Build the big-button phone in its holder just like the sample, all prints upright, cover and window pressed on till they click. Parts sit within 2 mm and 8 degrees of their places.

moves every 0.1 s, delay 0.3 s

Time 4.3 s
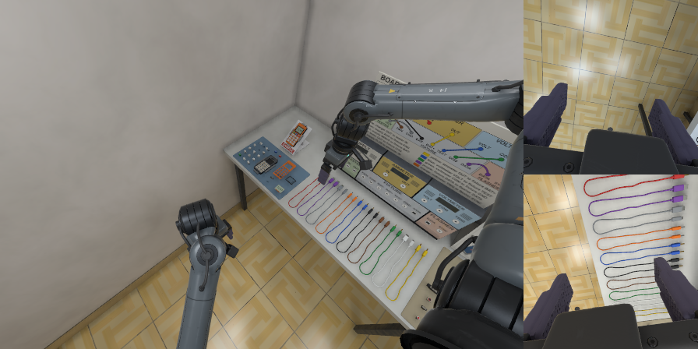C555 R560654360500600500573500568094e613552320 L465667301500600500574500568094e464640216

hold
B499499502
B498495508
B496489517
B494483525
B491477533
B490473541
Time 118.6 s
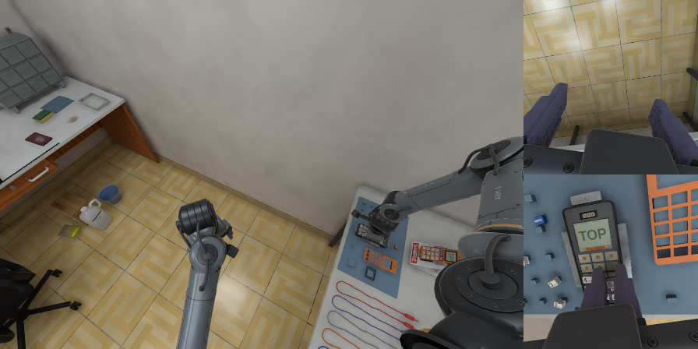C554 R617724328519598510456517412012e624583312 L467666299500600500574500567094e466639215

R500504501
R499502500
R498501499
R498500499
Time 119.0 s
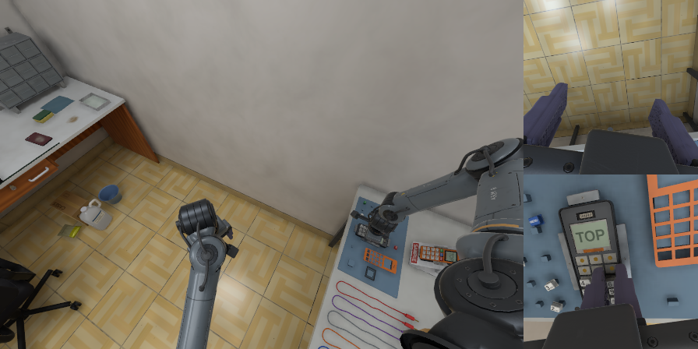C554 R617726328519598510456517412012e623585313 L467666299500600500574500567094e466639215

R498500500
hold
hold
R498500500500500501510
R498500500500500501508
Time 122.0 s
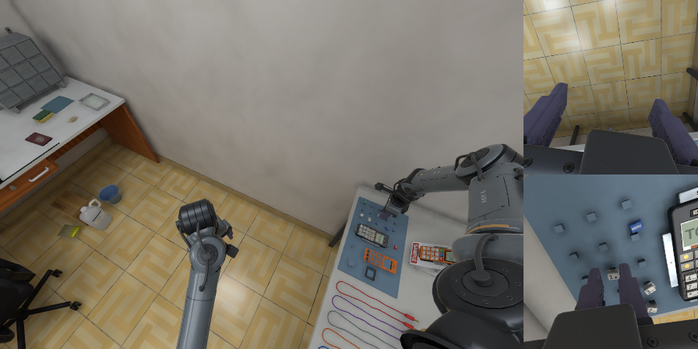C554 R639724352500600500441500419020e621590313 L467666300500600500574500567094e466639215

R500502500
hold
hold
R500500500500500500489
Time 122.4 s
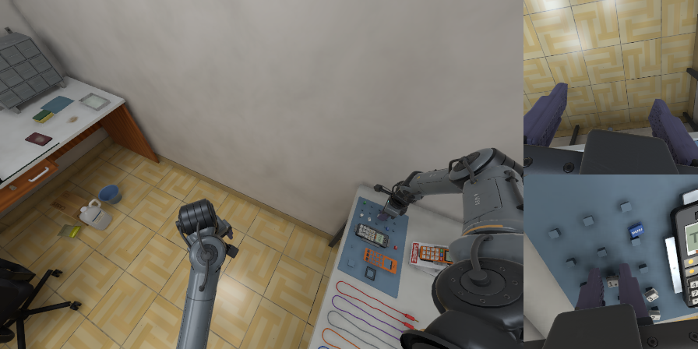C554 R639727352500600500440500420020e620593313 L467666299500600500574500567094e466639215

hold
hold
hold
hold
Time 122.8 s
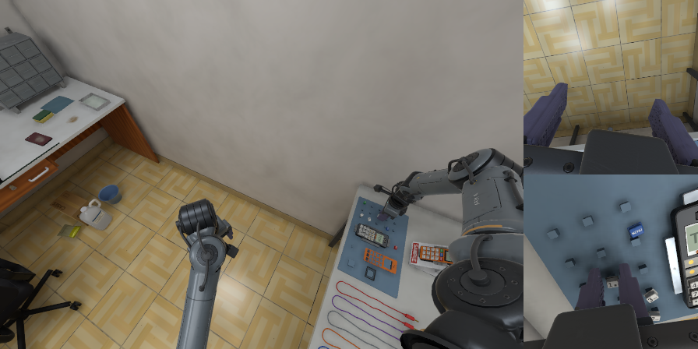C554 R639727351500600500440500420020e620593313 L467666299500600500574500567094e466639215

R500498500500500500497
R500495500500500500497
R500493500500500500497
R499492499500500499505
R497492496501498497500
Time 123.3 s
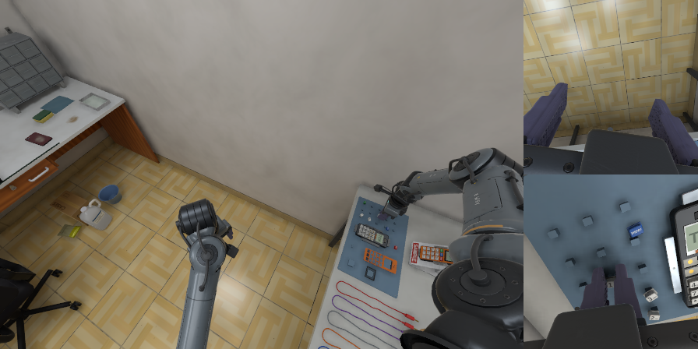C554 R639727351500600500440500420013e620593313 L467666299500600500574500567094e466639215

R492494490502496496500
R484496480502495494500
R477497473503494493500
R475499471503494493500
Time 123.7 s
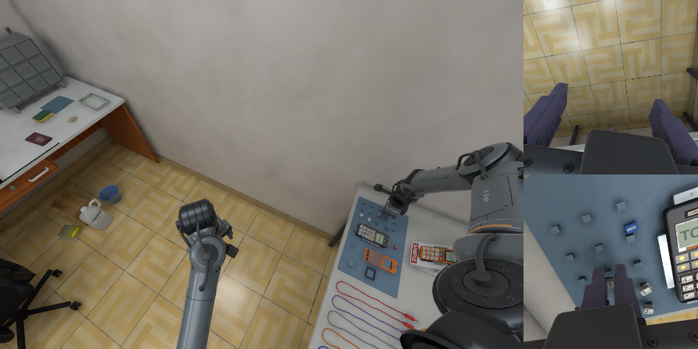C554 R638723350503600501442503419012e622588313 L467666300500600500574500567094e466639215

R478501473503494493500
R484503481502495493500
R491505489502496495500
R495503496
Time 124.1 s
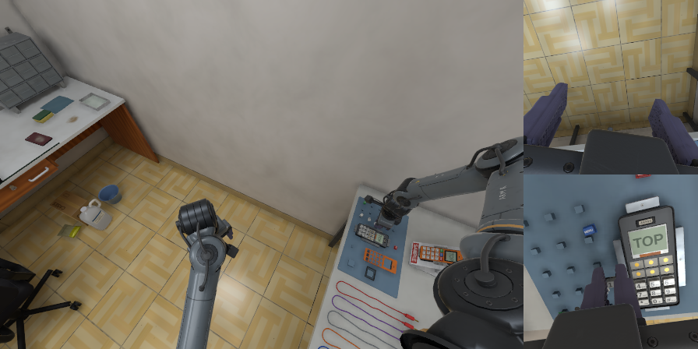C554 R628723339513599507450512414012e626582311 L467666299500600500574500567094e466639215

R499501499500499499500
hold
hold
R500504500
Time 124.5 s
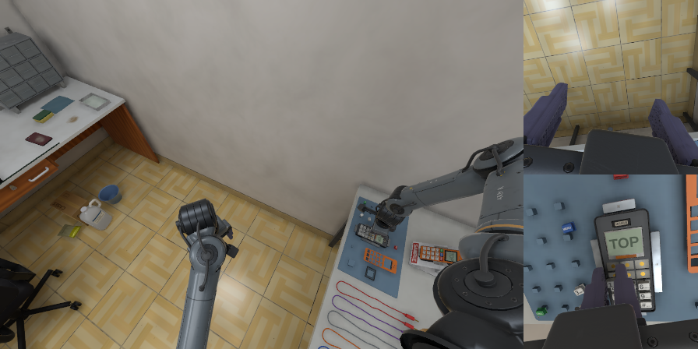C554 R624724334519598510455517412012e625583312 L467666299500600500574500567094e466639215

R500506500
R500506499e495503504
R500503500
R498501501
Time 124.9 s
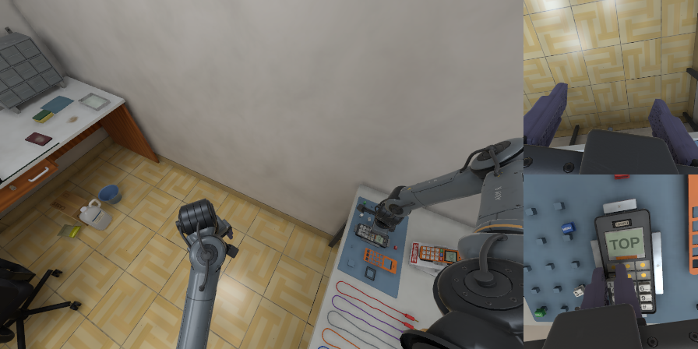C554 R624725334519598510456517412012e625584312 L467666300500600500574500567094e466639215

R499501499
R498501498
hold
hold
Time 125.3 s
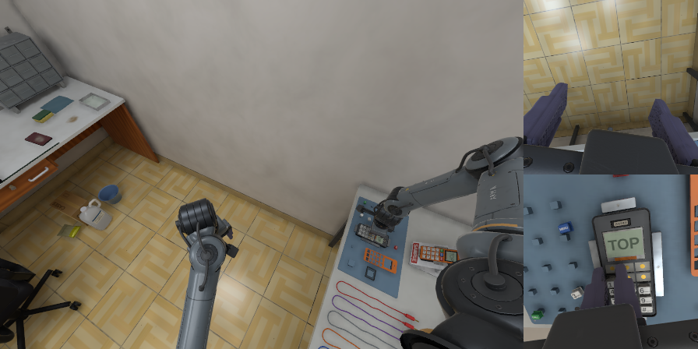C554 R624726334519598510456517412012e623585313 L467666300500600500574500567094e466639215

R498500500500500501510
R498500500500500501508
hold
R499500500500500500500
R501499500
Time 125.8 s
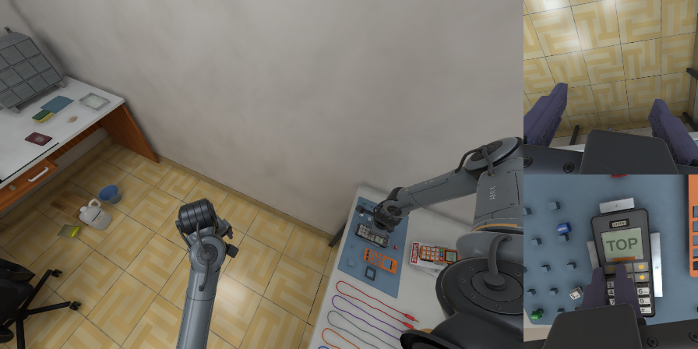C554 R624726334519598510456517412012e623585313 L467666299500600500574500567094e466639215

R501496500
R500492501
R499492505499505502500
R497494511498509505500
